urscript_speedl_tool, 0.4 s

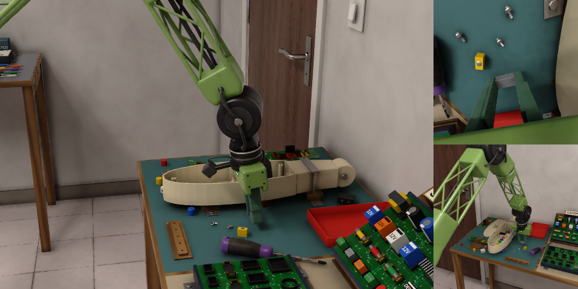R 83 594 1109, 15 99 3, -21 0 98, 28. Base. Camera 1414, 0 36 93, 100 0 0

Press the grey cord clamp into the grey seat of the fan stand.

speedl(in_tool([0.090, -0.010, -0.049, -0.02, 1.03, 0.02]), a=5)
rq_move(254)
set_base([0.000, 0.000, 0.000])
